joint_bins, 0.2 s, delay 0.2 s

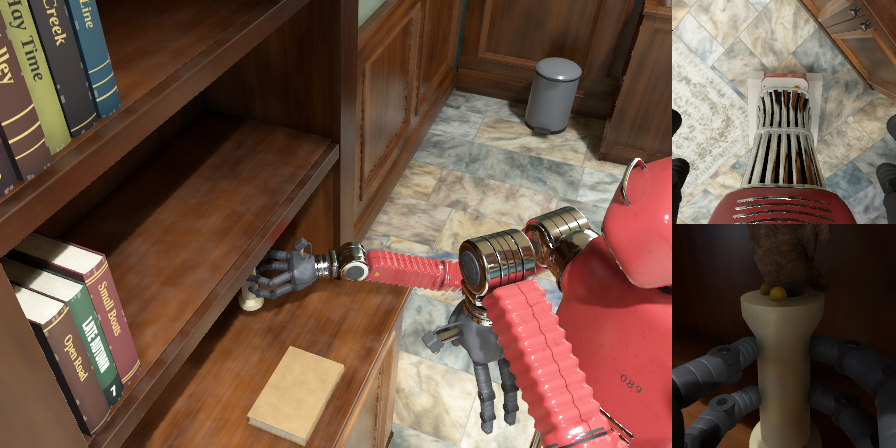R joints -1 32 25 102 -147 23 -91, 587 -603 976, 97 -25 -8, -25 -97 0, 27, tips 18 -21 146, 18 22 146, -18 22 146, -18 -22 146. L joints 114 14 -66 96 -66 115 2, 399 -5 1256, 1 1 -100, 1 -100 -1, 126, tips 18 74 147, 18 -74 147, -18 -74 147, -18 74 147. Torso joints 447. Camera 787 450 2043, -27 -71 -65, -93 36 0

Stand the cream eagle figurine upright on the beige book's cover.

127 125 127 133 126 131 128 25 128 128 128 128 128 128 128 128 128 128 128 128 128 128 128 128 128 128 128 255 128 128 128 128 128 128 128 128 128 128 128 128 128
